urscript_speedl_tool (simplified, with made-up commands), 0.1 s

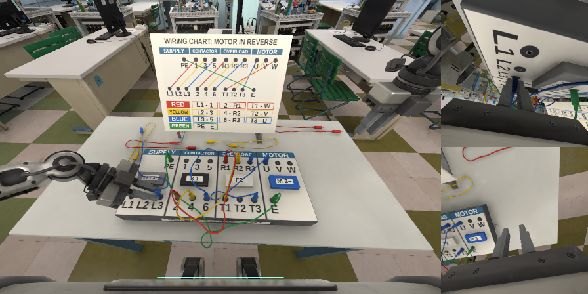R 399 276 295, 0 100 -1, 100 0 1, 21. L -192 421 172, 73 68 -3, 3 0 100, 12. Base. Head 0 50. Camera 495, 0 77 64, 100 0 0

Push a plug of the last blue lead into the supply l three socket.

right: speedl(in_tool([0.000, 0.000, 0.000, 0.00, 0.00, 0.00]), a=5)
right: rq_move(205)
left: speedl(in_tool([0.000, 0.000, 0.000, 0.00, 0.00, 0.00]), a=5)
left: rq_move(200)
set_base([0.000, 0.000, 0.00])
set_head([0.00, 0.00])
